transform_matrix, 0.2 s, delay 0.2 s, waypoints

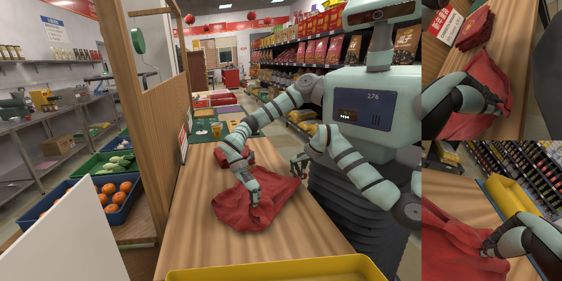R 507 -61 878, -2 8 -100, 10 99 8, 0, tips 12 31 106, 16 44 106, 2 43 106. L 252 -94 870, -3 12 -99, -43 89 12, 0, tips 10 -34 106, 20 -42 105, 4 -45 107. Base. Camera 840 373 1333, -39 -84 -37, -89 45 -10
right matrix: -0.995 0.099 -0.023 0.507 0.097 0.992 0.080 -0.061 0.031 0.078 -0.996 0.878; gripper: 0.000; thumb: 0.012 0.031 0.106; index: 0.016 0.044 0.106; middle: 0.002 0.043 0.106
left matrix: -0.902 -0.431 -0.033 0.252 -0.432 0.894 0.117 -0.094 -0.021 0.120 -0.993 0.870; gripper: 0.000; thumb: 0.010 -0.034 0.106; index: 0.020 -0.042 0.105; middle: 0.004 -0.045 0.107
base: 0.000 0.000 0.000

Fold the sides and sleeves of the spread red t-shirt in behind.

right matrix: -0.994 0.100 -0.034 0.509 0.096 0.991 0.093 -0.066 0.043 0.089 -0.995 0.884; thumb: 0.015 0.057 0.096; index: 0.016 0.029 0.100; middle: 0.004 0.034 0.102
left matrix: -0.902 -0.431 -0.041 0.253 -0.432 0.893 0.128 -0.099 -0.019 0.133 -0.991 0.875; thumb: 0.015 -0.060 0.096; index: 0.016 -0.027 0.099; middle: 0.004 -0.035 0.102
